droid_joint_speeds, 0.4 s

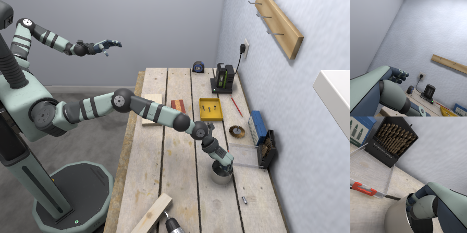R joints 116 34 -57 49 -15 -26 52, 467 -763 36, 7 -13 -99, 18 -97 14, 0, tips 12 35 105, 14 44 106, 5 37 59, -9 35 52. L joints 130 47 26 116 -43 13 -7, 542 81 190, 16 -98 -8, -95 -13 -28, 81, tips 13 10 103, 18 -89 104, 3 -89 105, -11 -90 102. Torso joints 607. Camera -17 -980 814, 49 51 -71, 72 -70 0

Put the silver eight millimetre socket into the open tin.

[0.21, -0.01, -0.10, -0.06, -0.04, -0.19, -0.09, 1.00, 0.000, -0.003, 0.001, 0.000, 0.000, 0.000, 0.000, 0.000, 0.003, 0.000, -0.003, 0.003, 0.00, 0.00, 0.00, -0.01, 0.00, 0.00, 0.00, 0.00, 0.000, 0.000, 0.000, 0.000, 0.000, 0.000, 0.000, 0.000, 0.000, 0.000, 0.000, 0.000, 0.000]
